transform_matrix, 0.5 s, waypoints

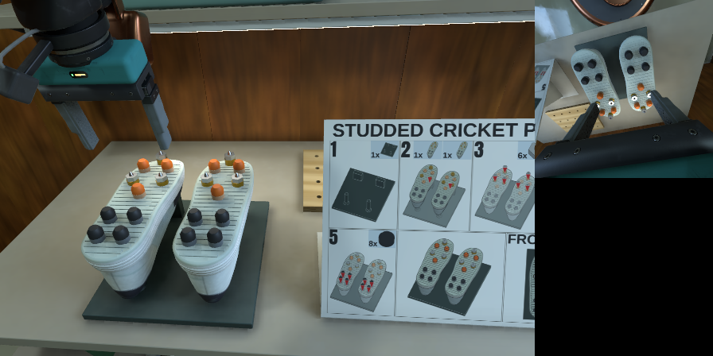R 346 -163 284, 24 -7 -97, 30 95 0, 90. Base. Camera -83 -265 478, 82 -15 -55, -21 -98 -5
matrix: -0.925 0.297 0.236 0.346 0.288 0.955 -0.073 -0.163 -0.247 0.001 -0.969 0.284; gripper: 0.090
base: 0.000 0.000 0.000

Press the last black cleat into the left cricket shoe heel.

done
